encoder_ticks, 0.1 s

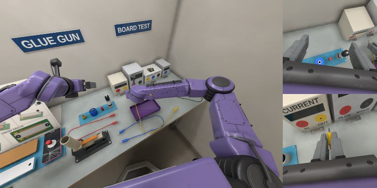R joints 96 34 78 112 20 79 60, 582 -46 856, 74 12 -66, 16 -99 1, 12. L joints 115 64 85 128 44 84 37, 533 188 1007, 74 -11 -67, -14 -99 0, 94. Torso joints 619. Base. Head -13 48. Camera 127 -17 1334, 65 -15 -74, -23 -97 0
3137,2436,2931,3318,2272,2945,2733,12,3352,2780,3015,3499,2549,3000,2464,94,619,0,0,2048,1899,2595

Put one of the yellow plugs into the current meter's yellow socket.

3102,2419,2943,3253,2304,2840,2689,0,3351,2780,3015,3500,2549,3000,2464,94,619,0,0,2048,1900,2595
